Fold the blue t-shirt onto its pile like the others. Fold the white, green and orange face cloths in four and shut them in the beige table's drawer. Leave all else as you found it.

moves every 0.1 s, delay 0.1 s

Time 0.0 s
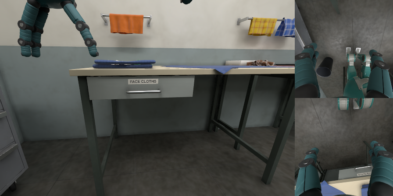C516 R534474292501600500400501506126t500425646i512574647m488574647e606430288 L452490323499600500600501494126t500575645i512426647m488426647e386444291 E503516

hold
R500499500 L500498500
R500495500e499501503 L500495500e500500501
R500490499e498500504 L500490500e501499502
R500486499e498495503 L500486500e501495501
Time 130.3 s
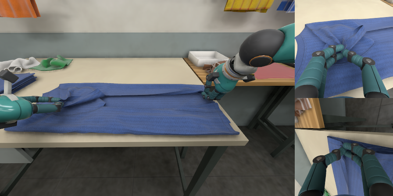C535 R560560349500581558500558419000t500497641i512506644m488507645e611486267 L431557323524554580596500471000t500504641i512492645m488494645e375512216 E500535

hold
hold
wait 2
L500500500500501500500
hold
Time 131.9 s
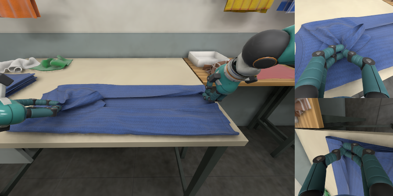C535 R560560346500581558500558419000t500497641i512506644m488507645e612485266 L431557319529556577594500465000t500504641i512492645m488494645e374511213 E500535

R500498497 L500498495499504500500e496494498
L500501496e497496499
R500501498 L501500497499502500500
L500499499500501500500
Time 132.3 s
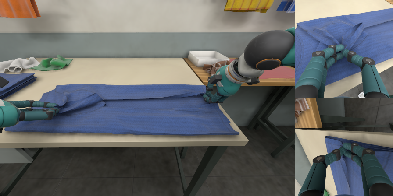C535 R560560344500581558500558419000t500497641i512506644m488507645e613486265 L431557316533558575592500460000t500504641i512492645m488494645e372508212 E500535

hold
hold
L500500500
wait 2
Lt500485492i500515493m500514494
R500499500499500500500m500482491 Lt500487493i500514494m500512494
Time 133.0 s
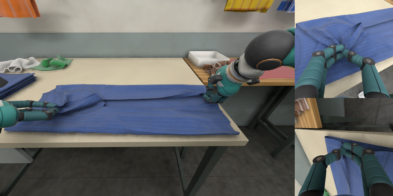C535 R560560344500581558500558419000t500497641i512506644m488507645e613485265 L431557316533558574591500459000t500504641i512492645m488494645e371507212 E500535

R500499500498500500500t500512494i500488495m500487494 L500500499t500492496i500510496m500508496
R501499500498500500500t500498501i500500499m500498499 L500500499499500501500t500503501i500500499m500499500
R500499499498500500500t500489504i500507502m500506501 L500499499t500510503i500494501m500493501
R500498499498500500500t500487505i500509502m500508502 L500499499t500512504i500493502m500492502
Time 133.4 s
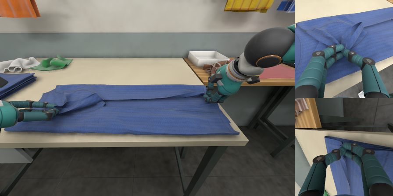C535 R560559344500583556500556417000t500496642i512507645m488508645e613485266 L431557316533559574591500459000t500506642i512492645m488492645e371507212 E500535

R500497498498500500500t500485504i500511502m500510502 L500499499t500513503i500490501m500490501
R500498498498500500500t500493502i500506501m500506501 L500499499t500507502i500494501m500494501
R500498498498500500500t500495500i500505500m500505500 L500499499499500500500t500506500i500494500m500494500
R500497498497500500500i500503500 L500498499498500500500
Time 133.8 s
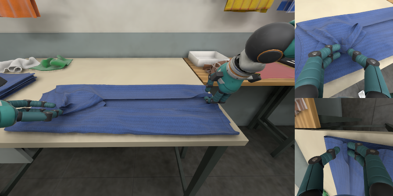C535 R560558343500584554500554416018t500481646i512517647m488517647e613483266 L431557315533559574591500459019t500519646i512483647m488483647e371507212 E500535

R500494499493500500500t500497500i500503500m500503500 L501496499495499502500t500503500i500497500m500496500
R500491499490500500500t500497500i500503500m500503500 L501493499492497503500t500503500i500497500m500497500
R500488499488500500500i500503500m500503500 L501488499490497504500
R500484498487500500500t500497500i500503500m500503500 L501483499490497504500t500503500i500497500m500497500
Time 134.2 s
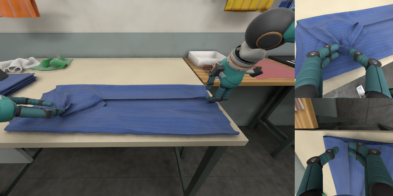C535 R561555342500590543500543410025t500478646i512520647m488520647e612480268 L431554315529566569593499462026t500522646i512479647m488479647e370504215 E500535

R500480498487500500500 L501479499490497504500m500498500
R500478497487500500500t500497500i500503500m500503500 L500477499490497504500t500502500i500498500m500498500
R500477497488500500500i500502500m500502500 L501476499490497503500
R500477498489500500500i500502500m500502500 L501476499491497503500t500501500i500499500m500498500
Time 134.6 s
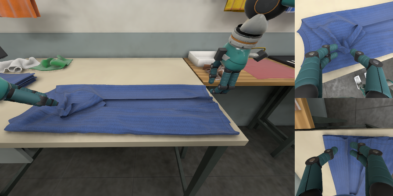C535 R560547341500597525500525403031t500475646i512523647m488523647e609474271 L431545314521578560594500467031t500525646i512477647m488477647e369497223 E500535

R500480498491500500500 L501479499492498503500i500499500
R500485498493500500500i500501500m500501500 L500483500494499502500m500499500
R500489498494500500500 L500488500496499501500
R500492499496500500500 L500491500497499501500
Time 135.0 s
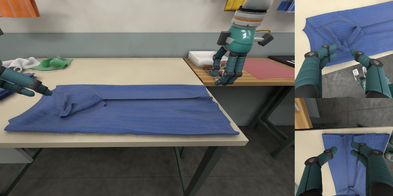C535 R561539339499599513500513401033t500474646i512525647m488525647e607470274 L431536314517584552595500470033t500526646i512476647m488475647e369491231 E500535

R500496500
R500499500
L500500500
hold
hold
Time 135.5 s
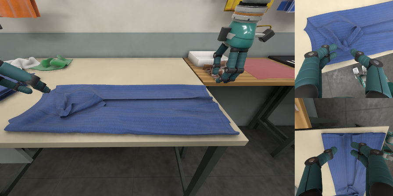C535 R560537339499599510500510401033t500474646i512525647m488525647e606469275 L431535314516585550596500471033t500526646i512475647m488475647e369490233 E500535

B501498500
B503493500
B505488500
B506484500
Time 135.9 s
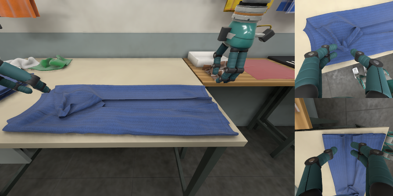C535 R560537339500599510500510401033t500474646i512525647m488525647e605469274 L431535314516585550596499471033t500526646i512475647m488475647e369490233 E500535

B508480500
B510476500
B511472500
B512469499
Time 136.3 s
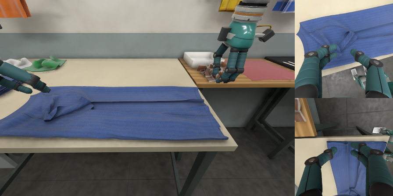C535 R560537339500599510500510401033t500474646i512525647m488525647e604469274 L431535314516585550596500471033t500526646i512475647m488475647e367490232 E500535

B513467499
B514466500
B515464500
B515463500
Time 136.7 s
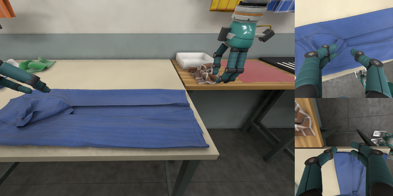C535 R560537339500599510500510401033t500474646i512525647m488525647e604469274 L431535314516585550596500471033t500526646i512475647m488475647e367490232 E500535

B515464500
B514464500
B514465499
B513468499
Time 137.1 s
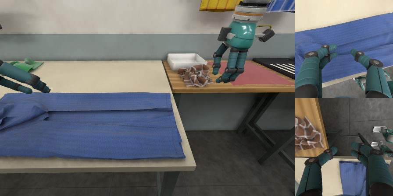C535 R560537339500599510500510401033t500474646i512525647m488525647e604469274 L431535314516585550596500471033t500526646i512475647m488475647e367490232 E500535

B512470500
B511473500
B510476500
B508480500
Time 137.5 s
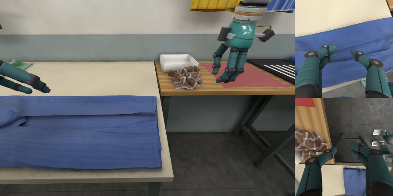C535 R560537339499599510500510401033t500474646i512525647m488525647e604469274 L431535314516585550596500471033t500526646i512475647m488475647e367490232 E500535

B506484500
B504489500
B503494500
hold
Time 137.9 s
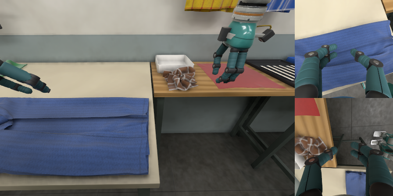C535 R560537339499599510500510401033t500474646i512525647m488525647e605469274 L431535314516585550596500471033t500526646i512475647m488475647e368490232 E500535

hold
hold
hold
hold
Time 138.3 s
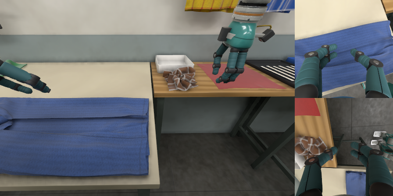C535 R560537339500599510500510401033t500474646i512525647m488525647e606469275 L431535314516585550596500471033t500526646i512475647m488475647e369490233 E500535

hold
hold
R497500495500503500500 L505500502499499500500
R494500489499506500500 L510500505497498500500
R491500483499509501500 L516500509496497501500
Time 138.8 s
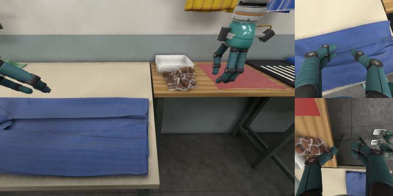C535 R560537338500599510498510401033t500474646i512525647m488525647e606469274 L432535314515585550596499471033t500526646i512475647m488475647e369490234 E500535

R488500479499512501500 L520500511495497501500
R487501477498513501500 L522500511495496501500
R486501477498513501500 L522500510495496501500
R486501478498513500500 L521501510494496501500
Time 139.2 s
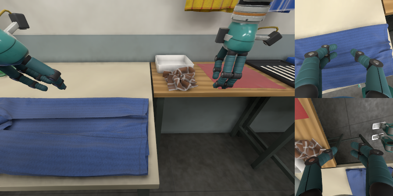C535 R555537329500600509481509402033t500474646i512525647m488525647e608469273 L440535318512589544597499476033t500526646i512475647m488475647e377494245 E500535

R487501479498513500500 L520501510494496501500
R487501479498513501500 L520501510495496501500
R486501480498513501500 L520501510495496501500
R486501480498513501500 L520501510495496501500
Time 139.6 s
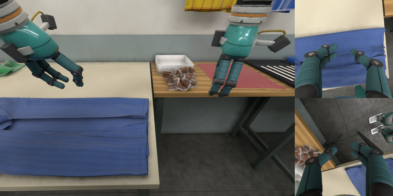C535 R549538320501600506462506408033t500474646i512525647m488525647e608470273 L449536322508592537598498483033t500526646i512475647m488475647e386497257 E500535

R486502481498513501500 L519502509495496501500
R486502482498513501500 L519502509494496501500
R485501482498513501500 L518502508494496501500
R485501483499513501500e495500503 L518502508495496501500
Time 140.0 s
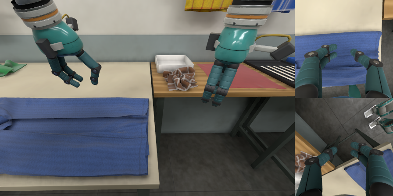C535 R543538311501600504444504417033t500474646i512525647m488525647e607471273 L457537326505595529599498489033t500526646i512475647m488475647e397497266 E500535

R486502484499513501500 L518502507495496501500m500501500
R486502485498513501500 L517502507495496501500
R486502486498513501500i500499500m500499500 L516503507495496501500
R486502487498513500500 L516502506495496500500
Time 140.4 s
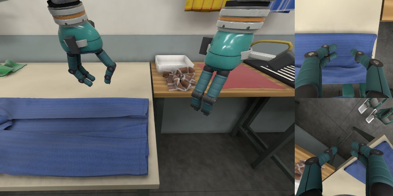C535 R536539304500600502429502430033t500474646i512525647m488525647e604472275 L465538330502598522600499495033t500526646i512475647m488476647e407496273 E500535

R485502487498513500500 L516502505495496500500
R481503485499513501500 L518504506495498501500
R478504483500513501500 L521506507496500501500e526501509
R477506482500513500500 L523507507497500500500
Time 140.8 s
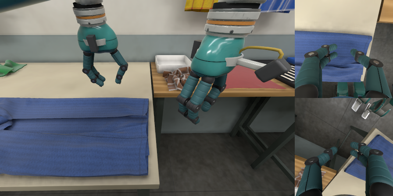C535 R529540298500600500416500446032t500474646i512524647m488524647e600475277 L473539332500599514600500500033t500526646i512475647m488476647e417495277 E500535

R476507483499513500500 L522507507497500500500
R475508484500513500500 L521508507498500500500
R475509485500513500500 L521510506498500500500
R475510486500513500500 L520511505497500500500
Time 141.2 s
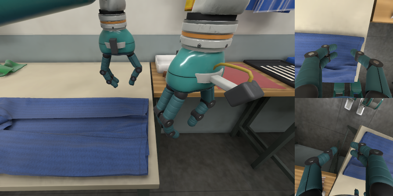C535 R519543291500600500407500464032t500474646i512524647m488524647e592479280 L482542335500600509600500500033t500526646i512475647m488476647e428495281 E500535

R475511487500514500500 L519511505497500499500
R475512488500513500500 L518512504497500499500
R476511490500512500500 L517512504497500500500
R479510493500511501500 L514510503498500500500
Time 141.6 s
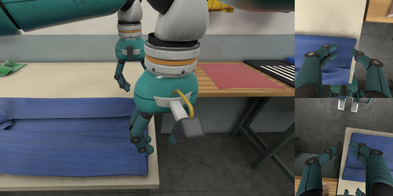C535 R507548285501600500401501484032t500474646i512524647m488524647e581485282 L491548337500600504600500500033t500526646i512475647m488476647e439494282 E500535

R483509495499509501500 L510509501498500500500
R488506497500506500500 L507507501
R491504498500504500500 L505505501
hold
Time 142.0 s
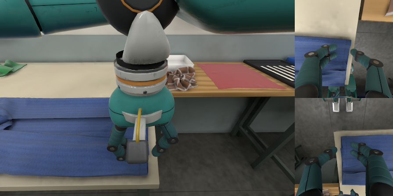C535 R500552282500600500400500497032t500474646i512524647m488524647e574489283 L496552338500600500600500500033t500526646i512475647m488476647e446493282 E500535

hold
hold
R500502500500500501500 L500503500
R500505500 L501505500499500501500
